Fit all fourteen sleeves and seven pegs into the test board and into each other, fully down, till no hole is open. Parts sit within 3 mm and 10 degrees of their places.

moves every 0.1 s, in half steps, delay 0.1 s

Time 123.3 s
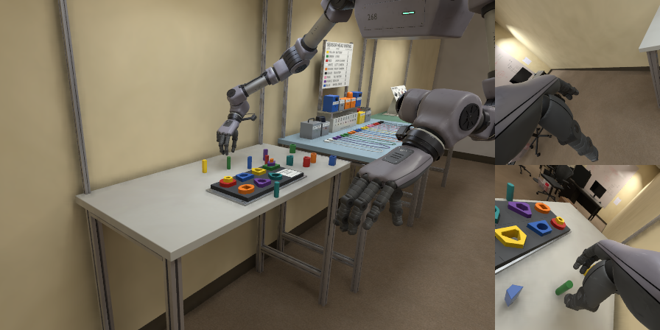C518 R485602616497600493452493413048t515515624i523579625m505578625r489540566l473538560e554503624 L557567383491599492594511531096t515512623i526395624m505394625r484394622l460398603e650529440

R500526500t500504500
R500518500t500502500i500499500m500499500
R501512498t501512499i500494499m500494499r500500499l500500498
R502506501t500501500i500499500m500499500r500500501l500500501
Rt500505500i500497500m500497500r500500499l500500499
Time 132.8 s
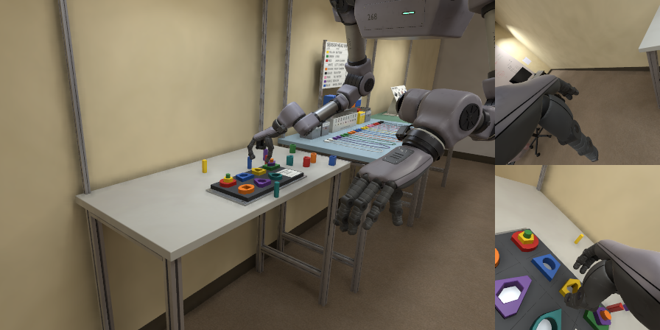C518 R520597581492600502413492548048t515515624i523579625m505579625r489540566l473537559e616522597 L557567383491599492594511531096t515512623i526395624m505394625r484394622l460398603e650529440

R592500584498566499500
R594502585496566498500
R590502584496566498500
R587502584497566496500
R591500586497566496500
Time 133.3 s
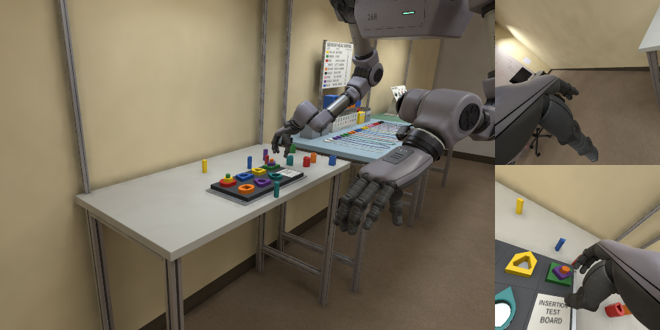C518 R543598602494600502453495588048t515515624i523579625m505579625r489540566l473537559e625513605 L557567383491599492594511531096t515512623i526395624m505394625r484394622l460398603e650529440

R591500586497566496500
R593502587496566496500
R588504583496564496500
R578510573498556495500
R559520557498544495500
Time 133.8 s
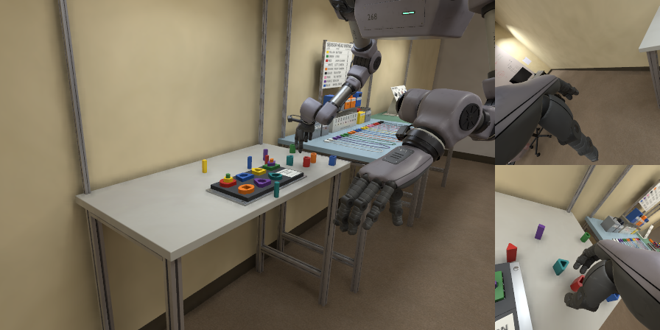C518 R566598624498600501508499600048t515515624i523579625m505579625r489540566l473537559e626501620 L557567383491599492594511531096t515512623i526395624m505394625r484394622l460398603e650529440

R538528535499528497500
R520528519499514497500
R507520504
hold
hold
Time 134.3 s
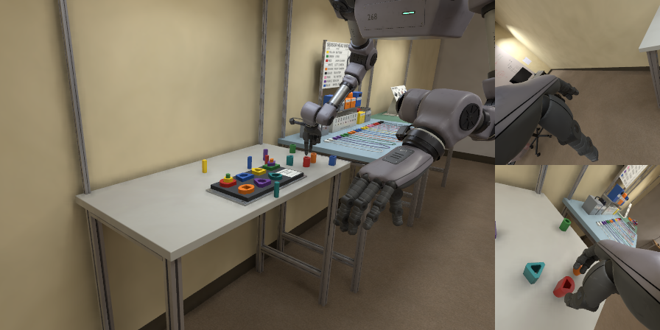C518 R575603632500600500530500595048t515515624i523579625m505579625r489540566l473537559e624499623 L557566383491599492594511531096t515512623i526395624m505394625r484394622l460398603e650529440

hold
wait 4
R498504499
R498510499
R500518500
R500522500499502502500
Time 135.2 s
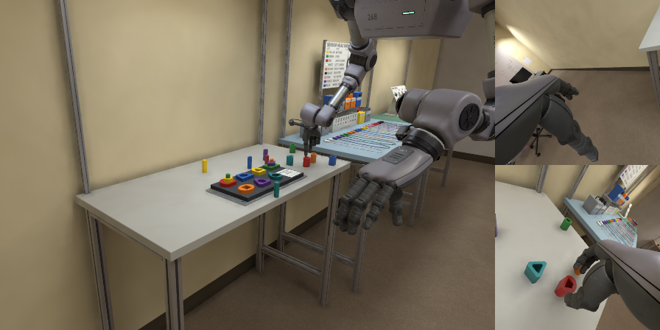C518 R575605632500600500530500595048t515515624i523579625m505579625r489540566l473537559e624500623 L557567383491599492594511531096t515512623i526395624m505394625r484394622l460398603e650529440

R500524500
R500524500
R500520500
R498512499
R500506500
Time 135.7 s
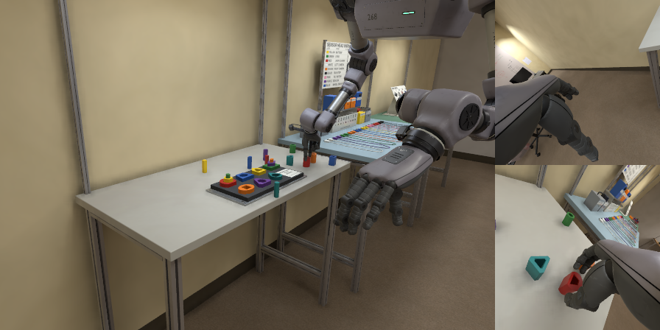C518 R575611632499600500531501595048t515515624i523579625m505579625r489540566l473537559e623504619 L557567383491599492594511531096t515512623i526395624m505394625r484394622l460398603e650529440

hold
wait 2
Rt500504500i500497500m500497500
Rt500505500i500496500m500496500
Rt500505500i500495500m500496500
Rt500504500i500496500m500496500
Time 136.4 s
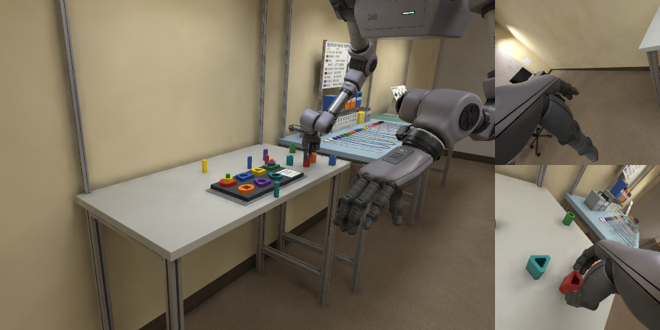C518 R575611632499600500531500595041t515519624i523576625m505576625r489540566l473537559e623505619 L557567383491599492594511531096t515512623i526395624m505394625r484394622l460398603e650529440

Rt500503500i500496500m500496500
Rt500503500i500496500m500496500
Rt500503500i500496500m500496500
Rt500503500i500496500m500496500
Rt500499500i500501500m500501500
Rt501510498i500496499m500497499r500500499
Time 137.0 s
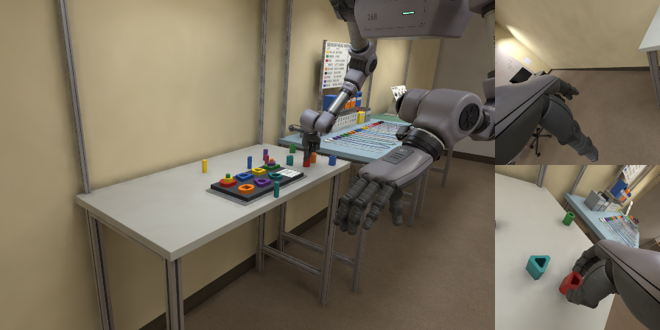C518 R575611632499600500531500595033t515522624i523571625m505570625r489540566l473537559e623505619 L557567383491599492594511531096t515512623i526395624m505394625r484394622l460398603e650529440

Rt502521495i499491498m500492497r500500497l500500498
Rt503528491i499487496m500487495
R500490500t502526492i499486497r500500497l500500497
R499474497500498500500i499485496m500486495r500500497
R495454493500488500500l500500498
R487436482500474500500t503526491r500500497l500500498
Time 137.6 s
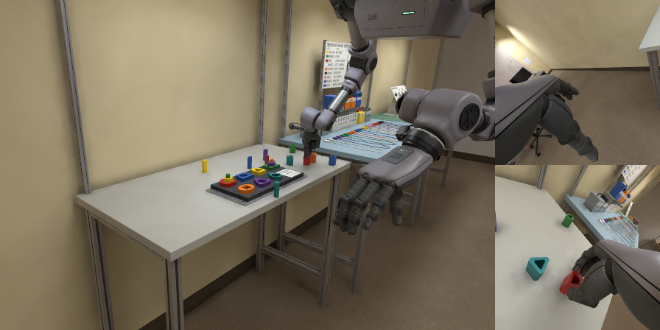C518 R575608632499600500530500595029t514525624i523570625m505569624r489540561l473537556e624503620 L557567383491599492594511531096t515512623i526395624m505394625r484394622l460398603e650529440

R480432470500458500500
R472444459500444500500r500501497l500501498
R469464451500436500500
R466478447500432500500
R464490446500432500500r500501498l500501498
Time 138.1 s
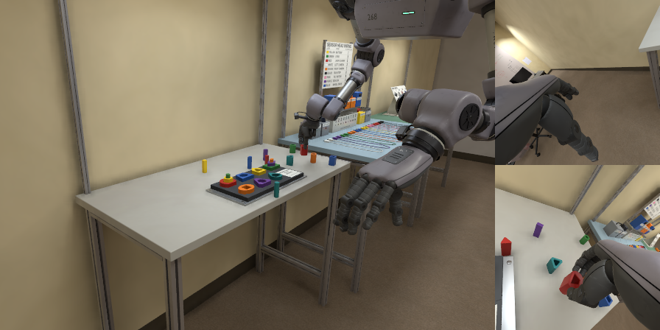C518 R568594622500600500487500599029t515525624i523570625m505569625r488541557l473538553e630495622 L557567383491599492594511531096t515512623i526395624m505394625r484394622l460398603e650529440

R465498449499432502500
R464500448499430502500
R467500450499430502500
R465500449499432502500
R466502447500432500500
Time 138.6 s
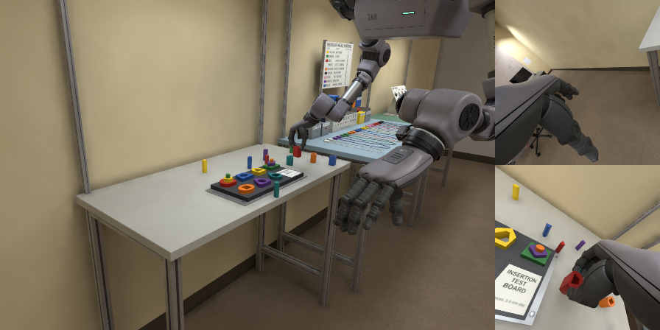C518 R559593609500600500433500574029t515525624i523570625m505569625r488542556l472539551e635496618 L557567383491599492594511531096t515512623i526395624m505394625r484394622l460398603e650529440

R466502447500432500500
R465500449497432501500
R464500451497430501500
R464500451498432499500
R465502449500432500500
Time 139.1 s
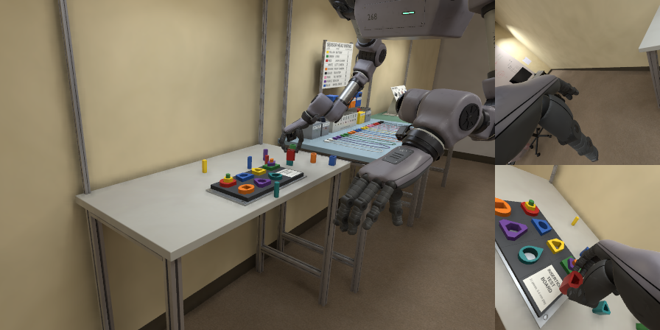C518 R551593597500600500403500523029t515525624i523570625m505569625r488542556l472539551e632495620 L557567384491599492594511531096t515512623i526395624m505394625r484394622l460398603e650529440

R464500446497432501500
R465500449497432501500
R465498453500436500500
R465500453500436500500
R466500452500436500500
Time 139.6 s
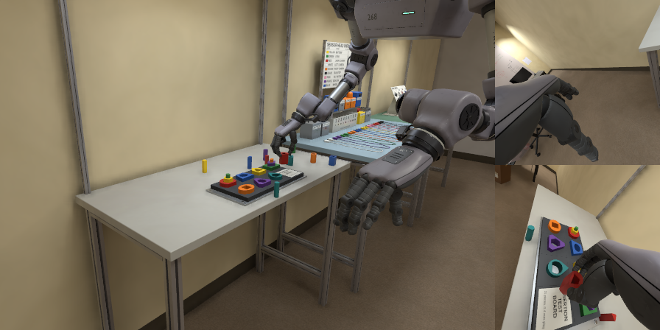C518 R542593584500600500406500465029t515525624i523570625m505569625r488542556l472539551e625499623 L557567383491599491594511531096t515512623i526395624m505394625r484394622l460398603e650529440

R467502454500436500500
R472508459500442500500
R479516467500454500500
R488526478501472498500
R494526490501486498500
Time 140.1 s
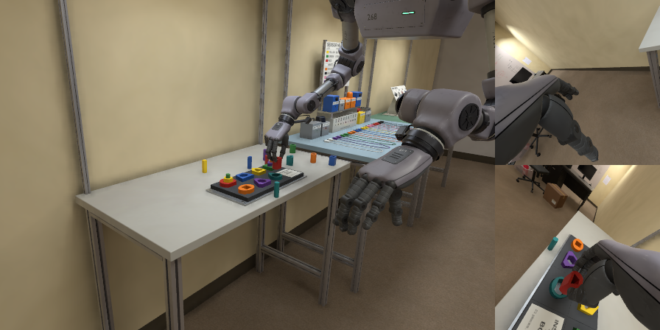C518 R535596573500600500433500426029t515525624i523570625m505569625r488542556l472539551e612505625 L557567384491599491594511531096t515512623i526395624m505394625r484394622l460398603e650529440

R497516496
hold
hold
Rt504526491m500487496r500501500l500501500
R501502503499502497500
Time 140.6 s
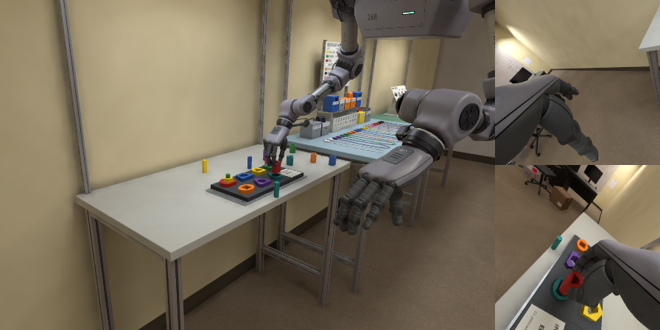C518 R534599572500600500436500423029t515525624i523570625m505569625r488542556l472539551e610508623 L557567383491599492594511531096t515512623i526395624m505394625r484394622l460398603e650529440

R501506503497504496500
R499510502
R500512500
R500512500501500498500
R500512500
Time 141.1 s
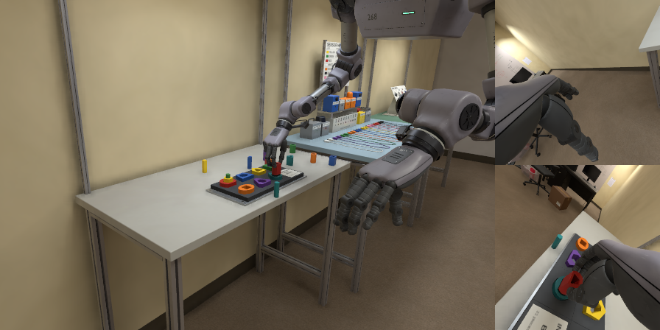C518 R535601573502600499434501425029t515525624i523570625m505569625r488543556l472540551e610508622 L557567383491599492594511531096t515512623i526395624m505394625r484394622l460398603e650529440

R498510499
R500510500
R500512500
R500512500
R500512500
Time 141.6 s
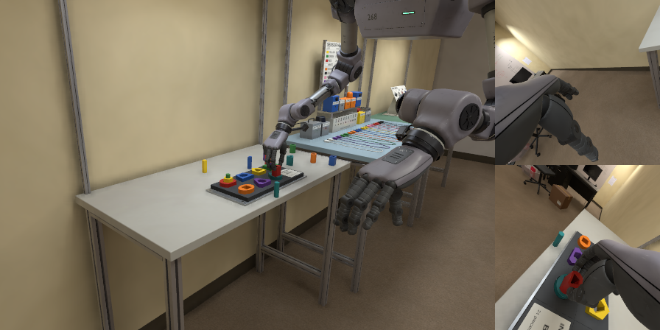C518 R534604573503600499434501425029t515525624i523570625m505569625r488543556l472540551e609510620 L557567384491599492594511531096t515512623i526395624m505394625r484394622l460398603e650529440

R500512500
R500512500
R500510500
R500510500
R500512500
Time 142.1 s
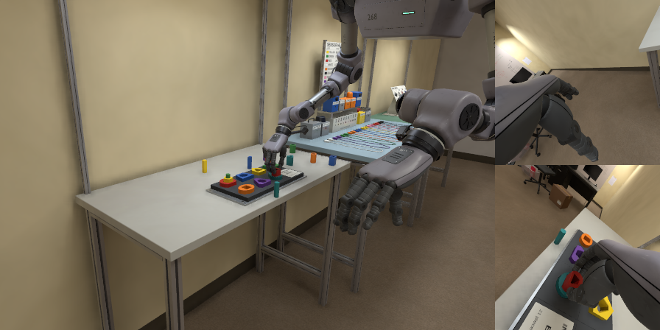C518 R534607573502600499434501424029t515525624i523570625m505569625r488543556l472540551e609512618 L557567383491599492594511531096t515512623i526395624m505394625r484394622l460398603e650529440

R500512500
R500510500
R500506500
R500504500
hold
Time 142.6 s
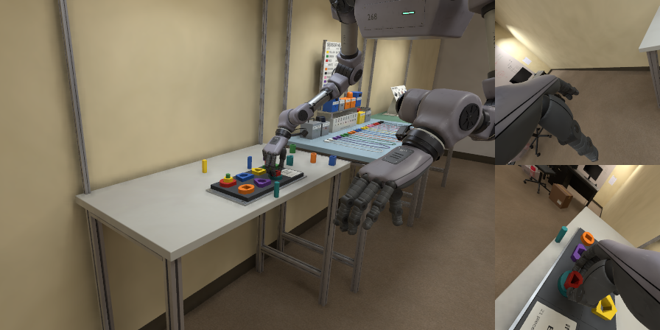C518 R534609573502600499434501425029t515525624i523570625m505569625r488543556l472540551e609513617 L557567383491599492594511531096t515512623i526395624m505394625r484394622l460398603e650529440

hold
R500500500t501516496i499491498m500492498
Rt500503500i500498500m500499500
R500498500t500499500i500501500m500501500
hold
Ri500501500m500501500
Rt500500499i500501500m500501500
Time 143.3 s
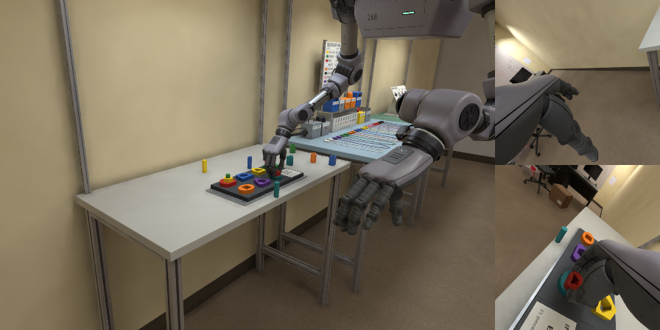C518 R534609573502600499434501424033t515523624i523571625m505570625r488543556l472540551e609513617 L557567383491599492594511531096t515512623i526395624m505394625r484394622l460398603e650529440

Rt500497500i500504500m500504500
Rt500493500i501507500m500507500r500498504l500499503
R500490500i500505500m500505500r500497506l500499504
R500476500t500497500i500502500r500497507l500499504
R500458500i500499500r500499506l500499504
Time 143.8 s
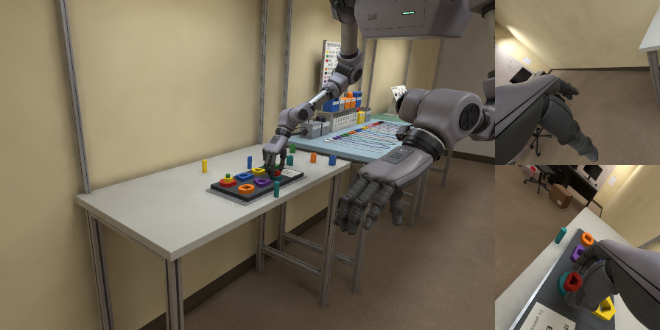C518 R534608572503600499434501425046t515517624i523578625m505577625r489540560l473539554e609513617 L557566383491599492594511531096t515512623i526395624m505394625r484394622l460398603e650529440

R500446500l500499504
R500450500l500499503
R500466500r500500501
R500486500
R500496500
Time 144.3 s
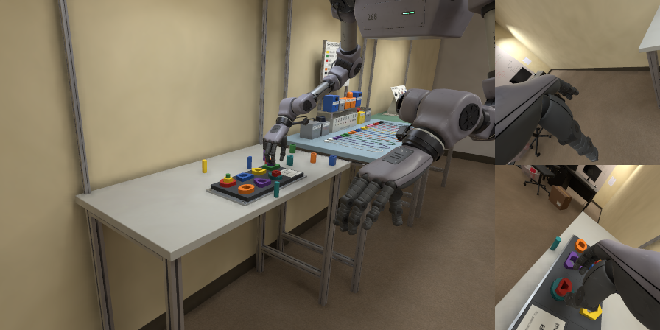C518 R534597572502600500434501425045t515517624i523577625m505577625r489540565l473538559e609507624 L557567383491599492594511531096t515512623i526395624m505394625r484394622l460398603e650529440

hold
hold
B497502496
B486507483
B471515465
B459521451
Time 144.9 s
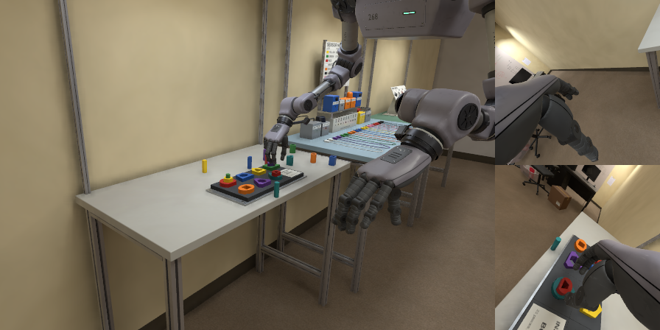C518 R536597574502600499433501426045t515517624i523577625m505577625r489540566l473538559e613506625 L556566384490599492595512530096t515512623i526395624m505394625r484394622l460398603e651529440

B454524446
B458522450
B468516462
B484508480
hold
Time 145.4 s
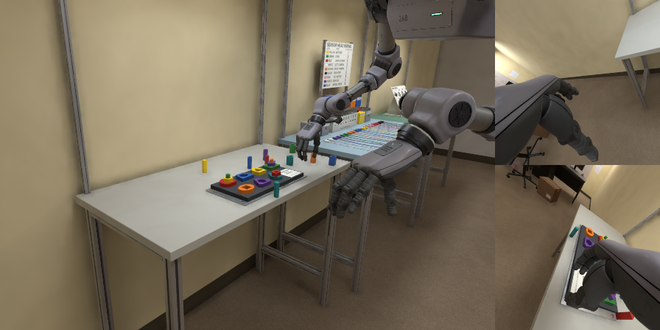C518 R571597587503600499422501438045t515517624i523577625m505577625r489540566l473538559e653506624 L558567397490599493599511513096t515512623i526395624m505394625r484394622l460398603e660529436

hold
hold
hold
hold
R502494510500494500500t500499500i500501500m500501500
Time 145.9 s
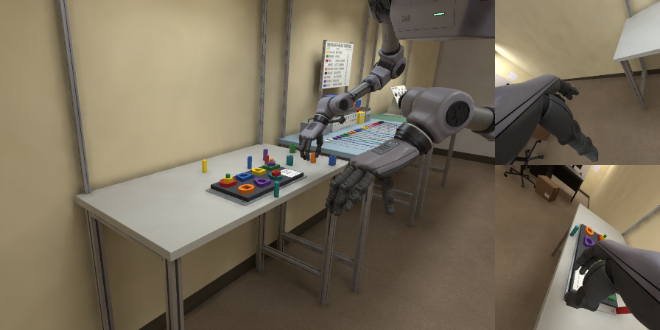C518 R572597588502600499421501439045t515517624i523577625m505577625r489540566l473538559e655506624 L557567398489599493599511512096t515512623i526395624m505394625r484394622l460398603e660529435

R506488523500486500500t500498500i500503500m500503500
R511488548500474500500
R516496566499464502500
R516500575499462502500
R517500573500466500500
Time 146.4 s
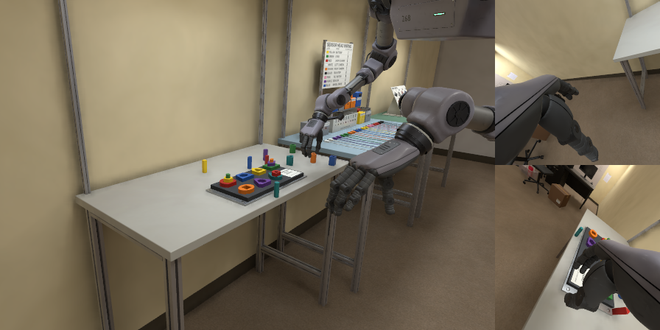C518 R574595596502600499433501426049t515515624i523579625m505580625r489540566l473538559e647496637 L557567398489599494599511512096t515512623i526395624m505394625r484394622l460398603e660529435

R517500569500468500500
R518502567501470498500
R515500568501472498500
R516500566499474497500
R518498572498474499500
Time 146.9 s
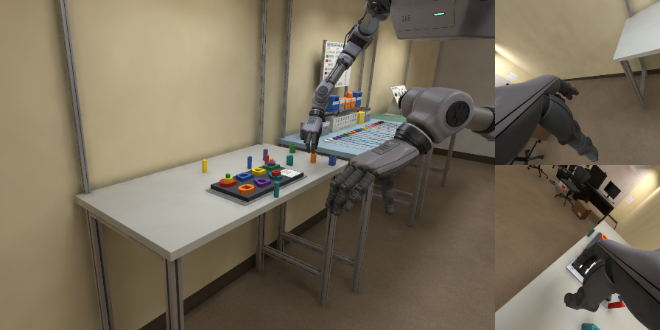C518 R578595614501600500456501410050t515515624i523580625m505580625r489540566l473538559e625478652 L557567398489599493599511512096t515512623i526395624m505394625r484394622l460398603e660529435

R521500587498470499500
R524500604499468502500
R527502610499472502500
R526512600500476500500
R521528582501482498500
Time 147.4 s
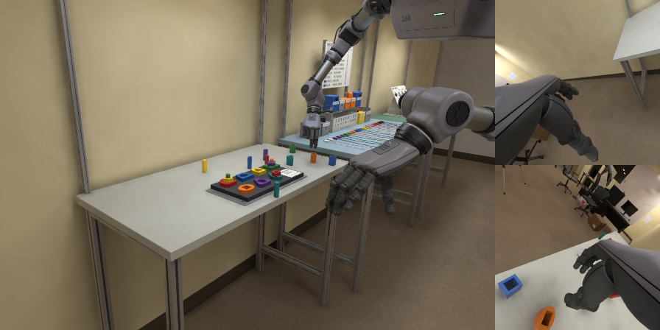C518 R583595637499600500479500402050t515515624i523580625m505580625r489540566l473538559e617474653 L557567398489599494599511512096t515512623i526395624m505394625r484394622l460398603e660529435

R515538550501490498500
R509538527
R504530509500498500500
hold
hold
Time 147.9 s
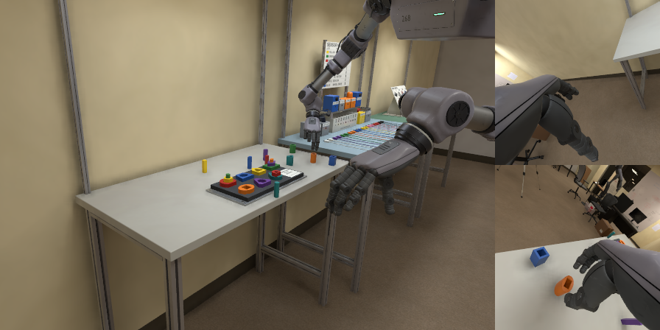C518 R586603649500600499488499401050t515515624i523580625m505580625r489540566l473538559e621488647 L557567398489599493599511512096t515512623i526395624m505394625r484394622l460398603e660529435

R499500502
hold
hold
R501504498
R501510498
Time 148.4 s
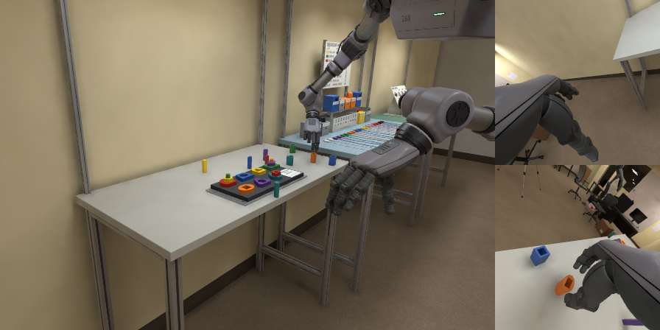C518 R586603649500600499488499401050t515515624i523580625m505580625r489540566l473538559e621489647 L557567398489599493599511512096t515512623i526395624m505394625r484394622l460398603e660529435

R499518497
R499524497501502498500
R499526497
R499524497
R498518499
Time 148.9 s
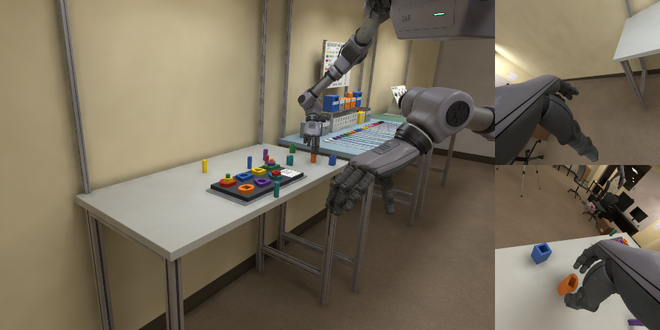C518 R587608649501600500487500401050t515515624i523580625m505580625r489540566l473538559e621494643 L557567398489599493599511512096t515512623i526395624m505394625r484394622l460398603e660529435

R500512500
hold
hold
R498500499
hold
Rt500502500i500498500m500498500
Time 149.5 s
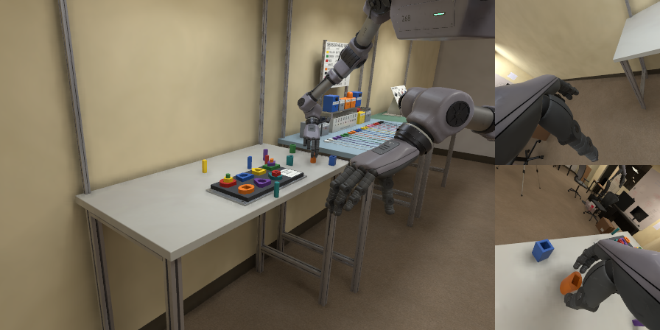C518 R586611649501600500487500401050t515515624i523580625m505580625r489540566l473538559e620498641 L557567398489599493599511512096t515512623i526395624m505394625r484394622l460398603e660529435

Rt500505500i500495500m500495500
Rm500495500
Rt500504500i500495500m500495500
Rt500503500i500495500m500495500
Rt500503500i500495500m500495500
Rt500503500i500495500m500495500
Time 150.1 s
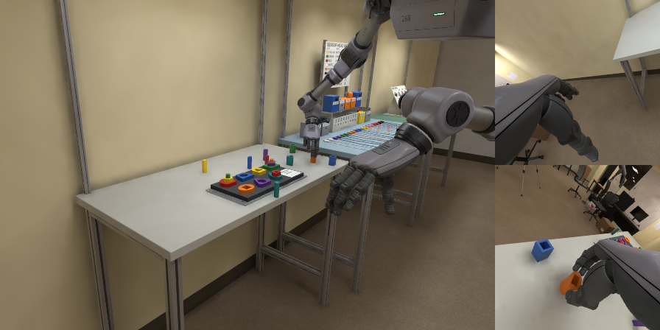C518 R586611648501600500487500401037t515520624i523573625m505573625r489540566l473538559e620498641 L557567398489599493599511512096t515512623i526395624m505394625r484394622l460398603e660529435

Rt500499500i500499500m500495500
Rt500501500m500499500
Rt501512498i500495499m500496498r500500499l500500499
Rt502523495i499490498m500492497r500500497l500500497
Rt501520495
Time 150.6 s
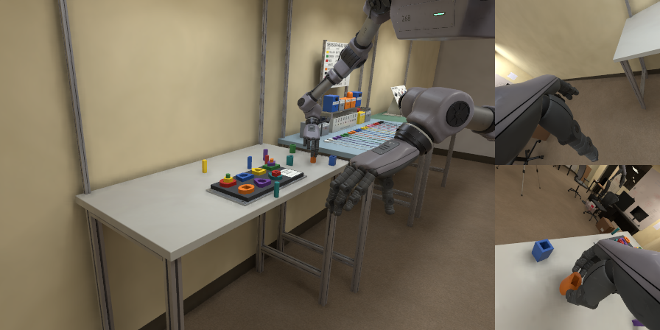C518 R586611649501600500487500401032t515522624i523570625m505569625r489540565l473538558e620498641 L557567398489599493599511512096t515512623i526395624m505394625r484394622l460398603e660529435

R500498500t501519495i499488497m500490496r500500497l500500498
R500484500m500489496r500500497l500500498
R498466499l500500498
R488442492500502500500r500500497l500500498
R473428478499504502500
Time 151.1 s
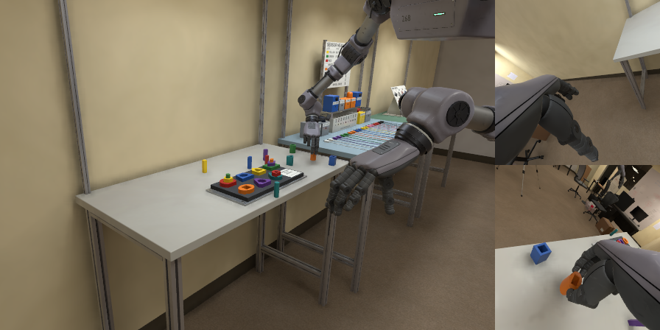C518 R586606648501600500487500401030t515523624i522569625m505568625r489540560l473538554e621494644 L557567398489599494599511512096t515512623i526395624m505394625r484394622l460398603e660529435

R450430452499510502500t502521494r500501497l500501498
R428442430498514499500t502524494i499487497m500488496
R413464416498516499500t503526492i499486496m500487495l500501498
R409480414498518499500t503527491i499485496m500486495r500501499l500501499
R407492413499518502500l500501499
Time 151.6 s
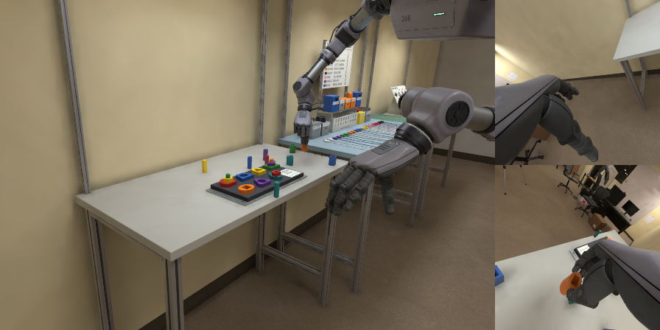C518 R570592633501600500477501403030t515523624i522569625m505568625r488541557l473539552e614475652 L557567398489599493599511512096t515512623i526395624m505394625r484394622l460398603e660529435

R409498414499518502500r500502499l500501499
R407500413499518502500
R405502409499520502500
R406502412501520503500
R406500412501518503500
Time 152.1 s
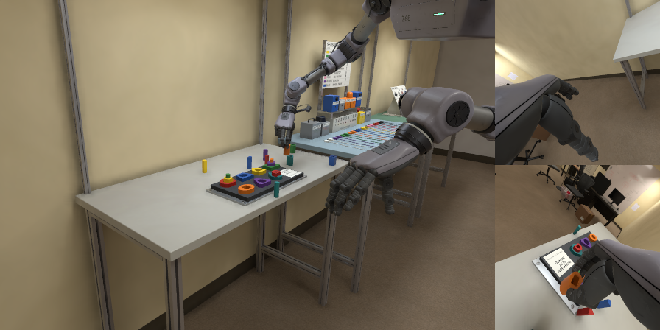C518 R547592611501600499461500408030t515524624i522569625m505568625r488543556l472540551e616491645 L557567398489599493599511512096t515512623i526395624m505394625r484394622l460398603e660529435

R405500414501518503500
R404502411502520501500
R406502412502520501500
R407500413500518500500
R409500414500518500500
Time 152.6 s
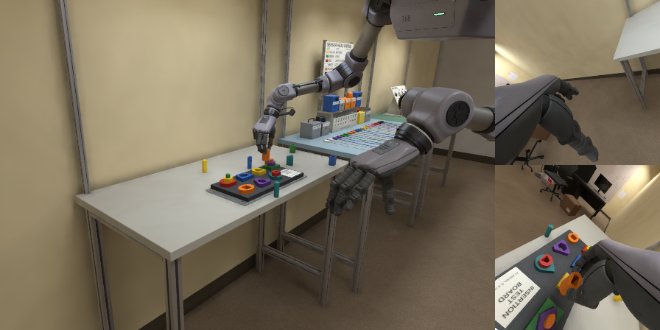C518 R522592589500600500446500416030t515524624i522569625m505568625r488543556l472540551e610516622 L557567398489599493599511512096t515512623i526395624m505394625r484394622l460398603e660529435

R413504416502518501500
R423516425501516503500
R438528442501512503500
R465534467502506501500
R484532483
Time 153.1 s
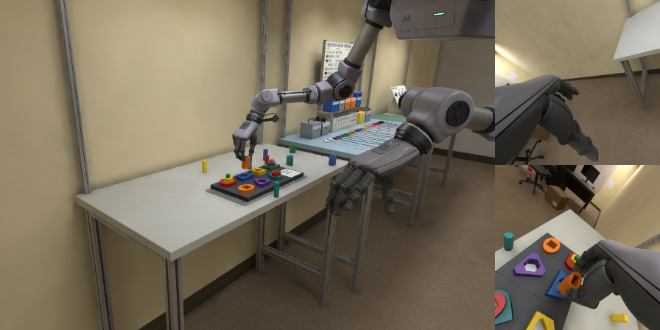C518 R503595571500600500436500423030t515524624i522569625m505568625r488543556l472540551e596527597 L557567398489599493599511512096t515512623i526395624m505394625r484394622l460398603e660529435

R497520496
R502508501
hold
hold
R500500500
